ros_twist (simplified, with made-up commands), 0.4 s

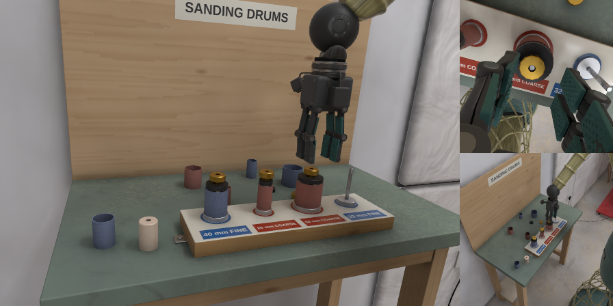R 542 -332 1014, -1 0 -100, -40 -92 0, 46. Camera 198 245 1180, 69 -67 -27, -68 -73 5

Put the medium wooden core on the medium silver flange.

twist: {linear: {x: 0.079, y: 0.215, z: 0.000}, angular: {x: 0.00, y: 0.00, z: 0.00}}
gripper: {position: 0.046}
